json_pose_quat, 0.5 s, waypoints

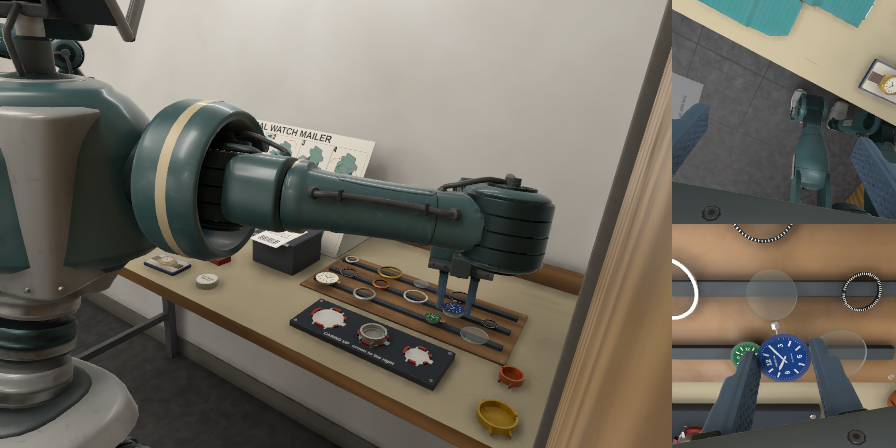R 381 -503 53, 0 0 -100, -2 -100 0, 39. L 342 293 224, 0 0 -100, 0 -100 0, 110. Base. Camera -388 -502 486, 89 27 -37, 32 -95 7
{"right": {"position": [0.381, -0.503, 0.053], "rotation": [0.000, 1.000, -0.010, 0.001], "gripper": 0.039}, "left": {"position": [0.342, 0.293, 0.224], "rotation": [0.000, -1.000, 0.000, 0.000], "gripper": 0.110}, "base": [0.000, 0.000, 0.000]}

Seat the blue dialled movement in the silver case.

{"right": {"position": [0.320, -0.429, 0.053], "rotation": [-0.002, 0.852, -0.523, -0.004], "gripper": 0.035}}
